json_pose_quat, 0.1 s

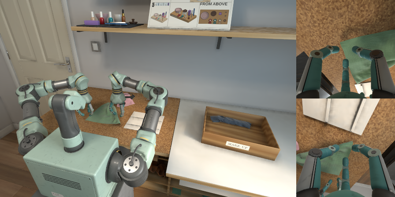R 475 36 83, 3 1 -100, -98 20 -2, 38, tips 0 -27 147, 23 14 147, -23 13 146. L 456 262 54, 0 0 -100, 97 23 0, 38, tips 0 28 146, 23 -14 146, -24 -13 146. Base. Camera -332 -365 666, 85 22 -47, 25 -97 1
{"right": {"position": [0.475, 0.036, 0.083], "rotation": [0.015, -0.634, 0.773, -0.003], "gripper": 0.038, "thumb": [0.000, -0.027, 0.147], "index": [0.023, 0.014, 0.147], "middle": [-0.023, 0.013, 0.146]}, "left": {"position": [0.456, 0.262, 0.054], "rotation": [0.002, 0.622, 0.783, -0.001], "gripper": 0.038, "thumb": [0.000, 0.028, 0.146], "index": [0.023, -0.014, 0.146], "middle": [-0.024, -0.013, 0.146]}, "base": [0.000, 0.000, 0.000]}

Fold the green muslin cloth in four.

{"right": {"position": [0.473, 0.058, 0.065], "rotation": [0.001, -0.627, 0.779, -0.001], "middle": [-0.023, 0.014, 0.147]}, "left": {"rotation": [0.002, 0.622, 0.783, 0.000], "thumb": [0.000, 0.027, 0.146], "index": [0.024, -0.014, 0.147], "middle": [-0.023, -0.013, 0.146]}}
